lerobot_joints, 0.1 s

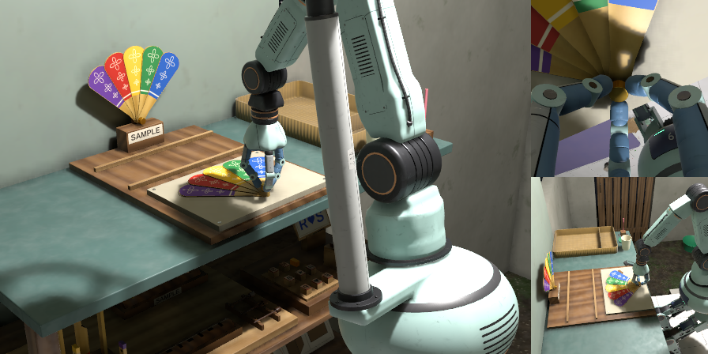R joints 1 3 129 0 36 150, 329 -5 65, 0 0 -100, -87 -49 0, 16, tips 0 -16 146, 13 7 147, -15 8 146. Torso joints 154. Base. Camera -823 1080 773, 67 -63 -40, -69 -73 -1
{"j1.pos": 0.7, "j2.pos": 3.3, "j3.pos": 129.1, "j4.pos": 0.0, "j5.pos": 36.1, "j6.pos": 150.2, "grip.pos": 11, "thumb_x.pos": 0.0, "thumb_y.pos": -15.9, "thumb_z.pos": 146.4, "index_x.pos": 12.9, "index_y.pos": 7.4, "index_z.pos": 146.6, "middle_x.pos": -14.8, "middle_y.pos": 8.3, "middle_z.pos": 146.1, "t1.pos": 154.3, "forward.pos": 0.0, "left.pos": 0.0, "turn_left.pos": 0.0}

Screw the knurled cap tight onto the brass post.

{"j1.pos": 0.5, "j2.pos": 3.5, "j3.pos": 128.9, "j4.pos": -0.5, "j5.pos": 36.4, "j6.pos": 123.6, "grip.pos": 16, "thumb_x.pos": 0.0, "thumb_y.pos": -18.7, "thumb_z.pos": 146.3, "index_x.pos": 15.8, "index_y.pos": 8.6, "index_z.pos": 146.5, "middle_x.pos": -17.2, "middle_y.pos": 9.9, "middle_z.pos": 145.9, "t1.pos": 154.3, "forward.pos": -0.1, "left.pos": -0.1, "turn_left.pos": 0.0}
